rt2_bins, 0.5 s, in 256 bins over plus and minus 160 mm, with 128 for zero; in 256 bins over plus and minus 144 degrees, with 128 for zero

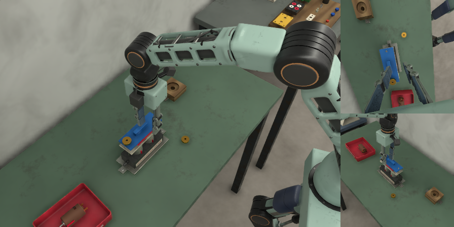R 574 -15 1036, 1 0 -100, -96 28 -1, 41. Base. Camera 333 531 1841, 19 -59 -79, -95 -31 1

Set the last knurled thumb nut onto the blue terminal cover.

0 85 88 119 129 128 181 179 128 128 128
